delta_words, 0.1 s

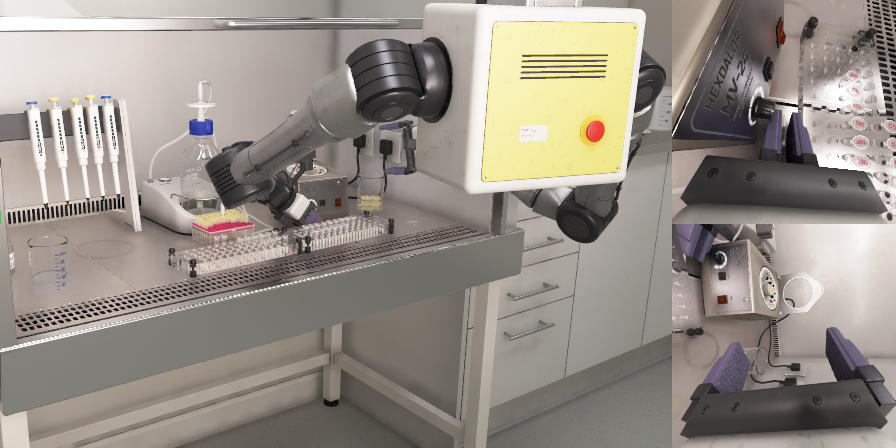R 136 355 1895, -88 18 43, -16 -98 8, 94. L -42 527 1841, 61 65 46, 60 0 -80, 10. Base. Camera 550, 1 28 96, 100 -3 0

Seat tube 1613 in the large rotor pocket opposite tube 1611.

R right 0 tipaway 0 L left 3 up 1 near 2 tipaway 0 close 2 B500500500
